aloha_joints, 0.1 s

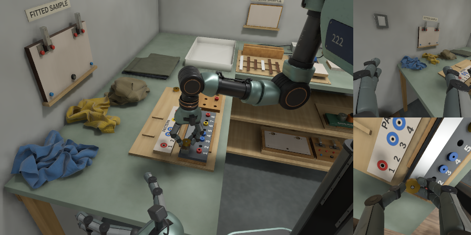R joints -1 -3 104 -3 -103 167, 409 -222 71, 0 0 -100, -98 -21 0, 22, tips 0 -21 145, 12 18 146, -12 20 146. L joints 5 7 86 91 -51 2, 593 103 229, 63 -77 -7, -77 -63 -5, 126, tips 0 75 145, 12 -74 147, -12 -74 147. Torso joints 855. Base. Camera 525 388 635, -10 -79 -60, -99 11 3
[0.084, 0.124, 1.507, 1.587, -0.894, 0.029, 1.00, 0.000, 0.075, 0.145, 0.012, -0.074, 0.147, -0.012, -0.074, 0.147, -0.022, -0.058, 1.821, -0.059, -1.797, 2.919, 0.18, 0.000, -0.021, 0.145, 0.012, 0.018, 0.146, -0.012, 0.020, 0.146, 0.855, 0.000, 0.000, 0.000]

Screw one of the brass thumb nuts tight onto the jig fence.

[0.084, 0.124, 1.507, 1.588, -0.894, 0.029, 1.00, 0.000, 0.075, 0.145, 0.012, -0.074, 0.147, -0.012, -0.074, 0.147, -0.021, -0.058, 1.821, -0.060, -1.798, 2.933, 0.06, 0.000, -0.014, 0.143, 0.012, 0.014, 0.145, -0.012, 0.013, 0.144, 0.855, 0.000, 0.000, 0.000]
